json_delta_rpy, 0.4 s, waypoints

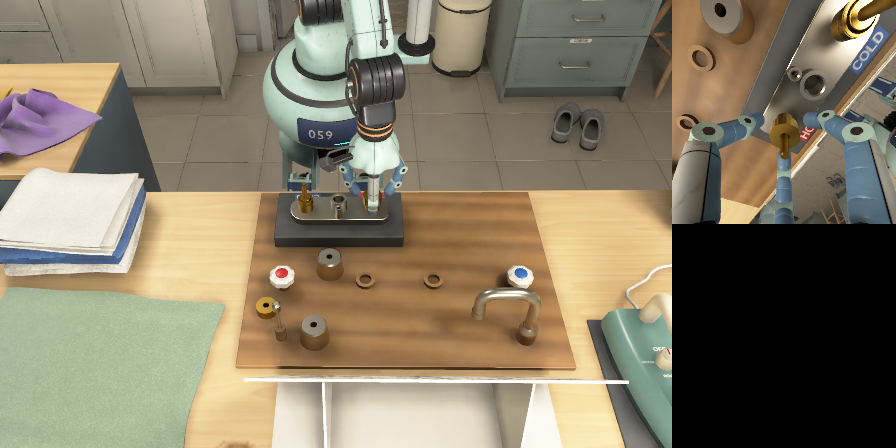R 408 96 948, -1 -1 -100, -100 2 1, 52, tips 0 -34 147, 30 17 146, -29 17 146. Base. Camera 1221 68 1738, -68 -3 -73, -2 100 -3

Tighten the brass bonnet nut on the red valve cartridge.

{"arm": {"position": {"x": -0.2, "y": -0.2, "z": 0.2}, "rotation": {"roll": 0.1, "pitch": 0.0, "yaw": 5.3}, "index": {"index_x": 0.0, "index_y": 0.3, "index_z": 0.0}, "middle": {"middle_x": -0.5, "middle_y": 0.0, "middle_z": 0.0}}}
